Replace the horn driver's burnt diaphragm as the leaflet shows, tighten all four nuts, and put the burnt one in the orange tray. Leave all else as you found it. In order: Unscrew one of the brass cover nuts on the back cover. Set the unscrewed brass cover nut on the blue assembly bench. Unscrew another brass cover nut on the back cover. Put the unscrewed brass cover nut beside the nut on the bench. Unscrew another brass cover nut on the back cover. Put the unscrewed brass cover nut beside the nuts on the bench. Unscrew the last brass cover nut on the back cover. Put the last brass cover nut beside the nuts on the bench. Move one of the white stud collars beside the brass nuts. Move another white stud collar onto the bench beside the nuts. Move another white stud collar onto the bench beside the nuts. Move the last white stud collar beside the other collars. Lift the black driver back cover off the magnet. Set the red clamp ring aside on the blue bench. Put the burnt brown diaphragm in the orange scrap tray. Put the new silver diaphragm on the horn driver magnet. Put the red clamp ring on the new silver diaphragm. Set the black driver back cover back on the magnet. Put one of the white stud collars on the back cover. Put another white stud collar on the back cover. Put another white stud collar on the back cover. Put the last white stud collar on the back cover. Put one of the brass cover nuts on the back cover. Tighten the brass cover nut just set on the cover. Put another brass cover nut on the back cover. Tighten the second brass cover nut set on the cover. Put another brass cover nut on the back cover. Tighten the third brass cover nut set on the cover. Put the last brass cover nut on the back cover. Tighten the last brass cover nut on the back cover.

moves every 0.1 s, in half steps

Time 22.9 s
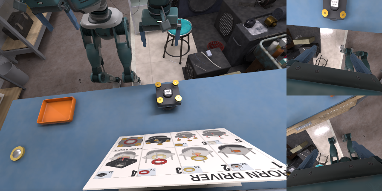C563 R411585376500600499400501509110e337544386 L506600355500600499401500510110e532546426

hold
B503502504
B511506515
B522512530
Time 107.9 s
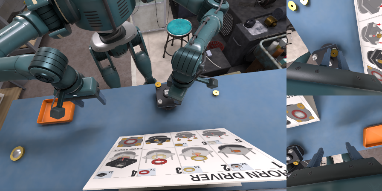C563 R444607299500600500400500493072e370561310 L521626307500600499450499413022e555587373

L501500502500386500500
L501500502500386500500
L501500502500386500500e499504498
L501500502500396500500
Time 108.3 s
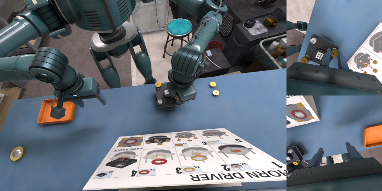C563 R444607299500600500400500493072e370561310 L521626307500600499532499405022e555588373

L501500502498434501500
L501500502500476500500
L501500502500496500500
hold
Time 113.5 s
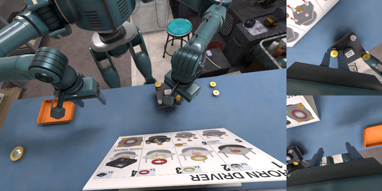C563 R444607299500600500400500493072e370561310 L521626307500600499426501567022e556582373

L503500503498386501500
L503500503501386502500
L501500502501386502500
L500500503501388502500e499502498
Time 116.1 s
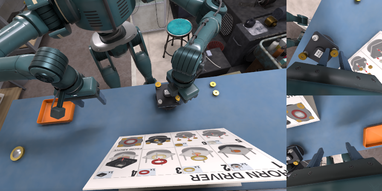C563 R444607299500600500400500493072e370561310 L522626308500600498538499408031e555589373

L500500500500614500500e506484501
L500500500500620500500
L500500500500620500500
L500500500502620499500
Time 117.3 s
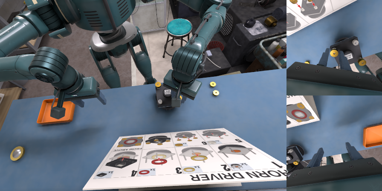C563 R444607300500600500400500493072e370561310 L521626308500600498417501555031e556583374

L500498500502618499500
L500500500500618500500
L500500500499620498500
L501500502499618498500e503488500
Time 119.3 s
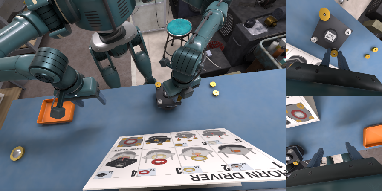C563 R444607299500600500400500493072e370561310 L521626308500600499587501549022e557580374

L502500499500386503500
L502500499500388503500e501502502
L503500500500386500500
L503500500500386500500
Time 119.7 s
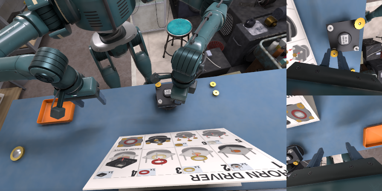C563 R444607299500600500400500493072e370561310 L521626307500600499532501595022e556581374

L503500500500388500500
L503500500500386500500e500500500
L501500502500384500500
L501500502500386500500
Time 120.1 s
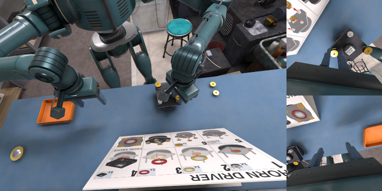C563 R444607299500600500400500493072e370561310 L521626307500600499450501586022e556582373

L501500502498388501500
L501500502498386501500
L501500502500386500500e500502500
L501500502501388502500
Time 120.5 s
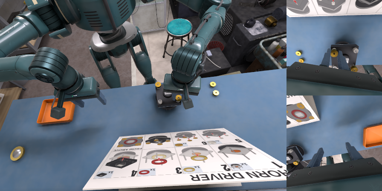C563 R444607299500600500400500493072e370561310 L521626307500600498402500520022e556583373

L500500503501386502500
L500500503501386502500
L500500503500388503500
L500500503498386501500e501508504
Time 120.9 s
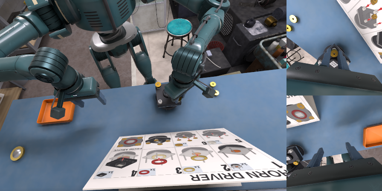C563 R444607299500600500400500493072e370561310 L522626307500600499427499432022e556585373

L500500503498386501500
L500500503500386503500
L498500501500388503500e499506498
L498500501501388502500
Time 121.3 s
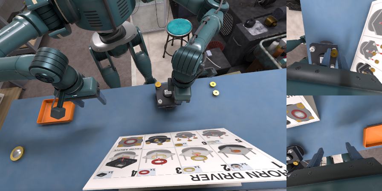C563 R444607300500600500400500493072e370561310 L522626307500600499503499400022e555587373

L498500501501388502500
L498500501500396500500
L498500501500432500500
hold
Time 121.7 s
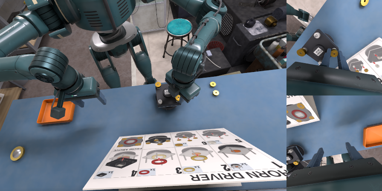C563 R444607299500600500400500493072e370561310 L522626308500600499560499420022e554589373

hold
hold
L500500500500500500510
L500500500500500500509
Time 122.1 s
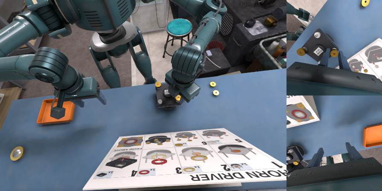C563 R444607300500600500400500493072e370561310 L522626308500600499560499420032e554589373

L500500500
hold
L500500500500528500500
L500500500500574500500
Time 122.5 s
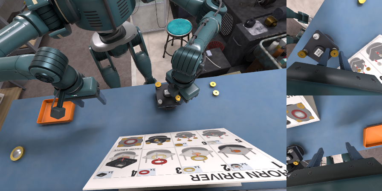C563 R444607300500600500400500493072e370561310 L521626308500600499553499415031e554589373

L500500500500606500500e506482501
L500500500500616500500
L500500500500620500500
L500500500500620500500
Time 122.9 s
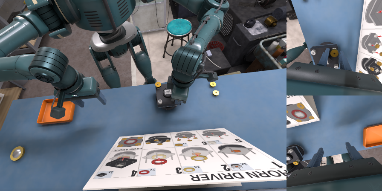C563 R444607300500600500400500493072e370561310 L521626308500600499473499404031e555586373

L500500500500618500500
L500500500500618500500
L500500500499618498500e504488502
L502500499499618498500
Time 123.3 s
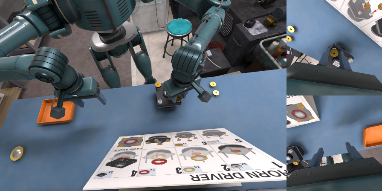C563 R444607299500600500400500493072e370561310 L521626308500600498405499470031e556585374

L501498502502618499500
L501500502502620499500
L500500500500618500500e502488499
L500500500500618500500
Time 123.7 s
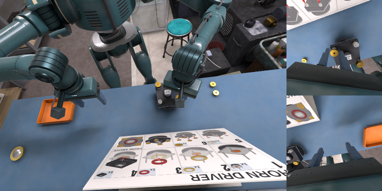C563 R444607300500600500400500493072e370561310 L522626308499600499416500555031e556583374

L500500500499618498500
L500500500499620498500
L500500500502618499500
L500500500502618499500e501492502
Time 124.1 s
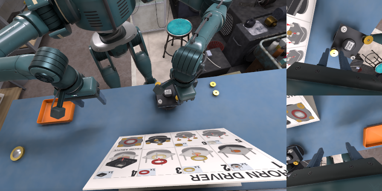C563 R444607300500600500400500493072e370561310 L522626308500600499479501598031e556582374

L500500500500618500500
L500500500500618500500
L500500500499620498500
L499500498499618498500e503492503
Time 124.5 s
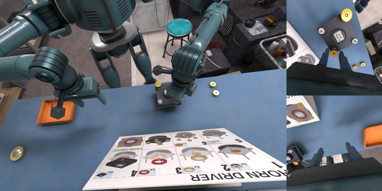C563 R444607299500600500400500493072e370561310 L522626308500600499571501571031e557581374

L500500500500618500500
L500500500500618500500
L500500500500602500500
L500500500500574500500
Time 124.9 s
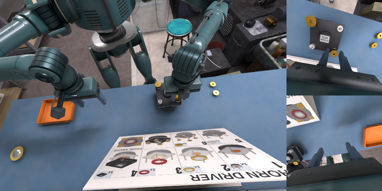C563 R444607299500600500400500493072e370561310 L521626308500600499600500499031e557580374

L500500500500544500484
L500500500500518500500
hold
hold
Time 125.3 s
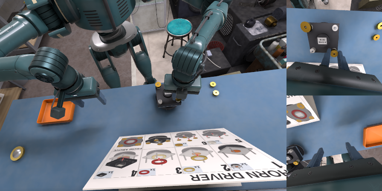C563 R444607299500600500400500493072e370561310 L521626308499600499599500486022e557580374

L502500499500474500500e501494502
L500500500500430500492
L502500499500398500500
L502500499500388500500
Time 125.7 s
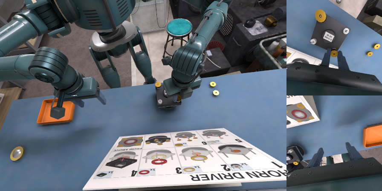C563 R444607300500600500400500493072e370561310 L521626308500600499592501540022e557580374

L502500499500388500500e501502502
L502500499500388500500
L503500500500386500500
L503500500500386500500e500500500
